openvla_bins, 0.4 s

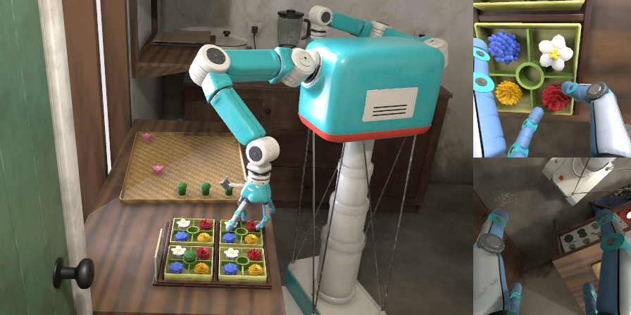R 310 -351 1966, -5 90 43, -94 10 -32, 126, tips 0 -73 123, 72 0 123, 0 72 123, -72 0 123. L 42 179 1370, -13 92 37, -72 -34 61, 37, tips 0 25 123, 90 0 113, 0 -25 123, -91 0 113. Base. Camera 792, 5 -90 -43

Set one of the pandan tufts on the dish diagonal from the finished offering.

128 128 128 128 128 128 255 128 128 128 128 128 128 128 128 128 128 128 128 117 83 147 131 130 125 76 128 129 128 132 128 125 128 128 128 125 128 126 128 128 128
